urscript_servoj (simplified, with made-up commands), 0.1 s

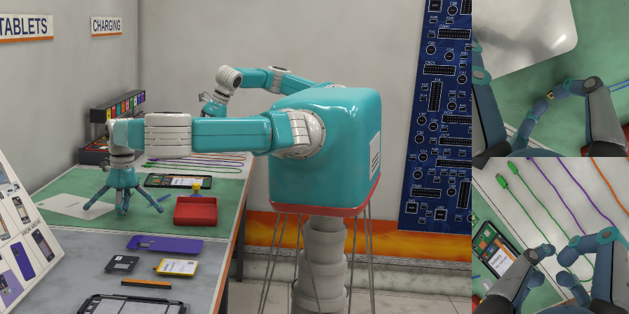R joints 88 58 -64 118 81 -84 -121, 469 -150 915, 33 12 -94, -88 -33 -35, 6, tips 0 0 123, 19 0 91, 0 19 91, -19 0 91. L joints 73 79 -72 106 -87 80 -27, 451 369 808, -1 0 -100, 34 -94 0, 13, tips 0 13 112, 96 0 108, 0 -13 112, -96 0 108. Torso joints 320. Base. Camera -283 1464 1303, 35 -90 -25, -93 -38 4
right: servoj([1.5335, 1.0125, -1.1219, 2.0673, 1.4144, -1.4671, -2.1073])
right: rq_move(243)
right: set_thumb([0.000, 0.000, 0.123])
right: set_index([0.019, 0.000, 0.091])
right: set_middle([0.000, 0.019, 0.091])
right: set_ring([-0.019, 0.000, 0.091])
left: servoj([1.2718, 1.3832, -1.2535, 1.8587, -1.5178, 1.4002, -0.4677])
left: rq_move(228)
left: set_thumb([0.000, 0.013, 0.112])
left: set_index([0.096, 0.000, 0.108])
left: set_middle([0.000, -0.013, 0.112])
left: set_ring([-0.096, 0.000, 0.108])
set_torso([0.320])
set_base([0.000, 0.000, 0.0000])

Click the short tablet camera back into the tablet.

right: rq_move(242)
right: set_index([0.019, 0.000, 0.092])
right: set_middle([0.000, 0.020, 0.091])
right: set_ring([-0.019, 0.000, 0.092])
left: servoj([1.2621, 1.3787, -1.2575, 1.8573, -1.5278, 1.3893, -0.4668])
left: rq_move(229)
